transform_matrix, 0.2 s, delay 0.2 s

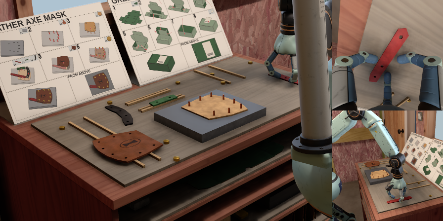R 391 -323 15, 0 0 -100, 5 100 0, 46, tips 0 -31 133, 27 15 132, -26 15 132. Base. Camera -636 973 630, 72 -57 -40, -63 -77 -4
matrix: -0.999 0.055 -0.001 0.391 0.055 0.999 -0.002 -0.323 0.000 -0.002 -1.000 0.015; gripper: 0.046; thumb: 0.000 -0.031 0.133; index: 0.027 0.015 0.132; middle: -0.026 0.015 0.132
base: 0.000 0.000 0.000

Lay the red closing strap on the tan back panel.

matrix: -0.998 0.055 0.001 0.391 0.055 0.998 -0.003 -0.323 -0.001 -0.003 -1.000 0.009; index: 0.027 0.015 0.133; middle: -0.027 0.015 0.133
